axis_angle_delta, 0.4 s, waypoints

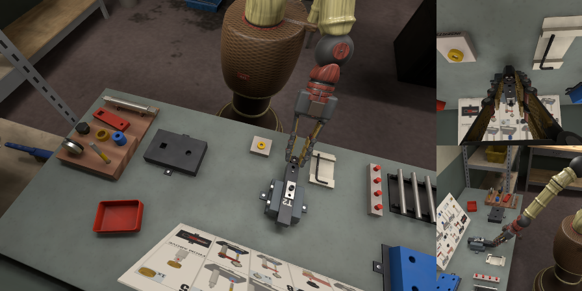R 589 324 74, 60 10 -79, -15 99 0, 24. Base. Camera 952 273 630, -45 -25 -86, -46 89 -1

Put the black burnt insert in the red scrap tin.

position: 0.7 -0.8 4.3; rotation: -0.05 -0.99 -0.12 0.1; gripper: 2.1
